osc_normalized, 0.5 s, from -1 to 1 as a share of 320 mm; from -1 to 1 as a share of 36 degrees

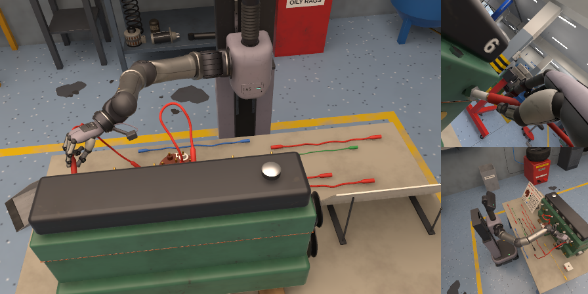R 597 -554 330, 39 -45 -81, 40 -71 58, 0, tips 20 33 104, 19 56 107, 5 28 62, -8 30 85. Base. Camera 1334 -211 1102, -69 4 -72, 10 99 -4

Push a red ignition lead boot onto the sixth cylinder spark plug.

[0.018, 0.001, -0.013, 0.000, 0.000, 0.000, 1.00, 0.000, 0.000, 0.000, 0.000, 0.000, 0.000, 0.000, 0.000, 0.000, -0.001, -0.009, -0.013, 0.000, 0.000, 0.000]
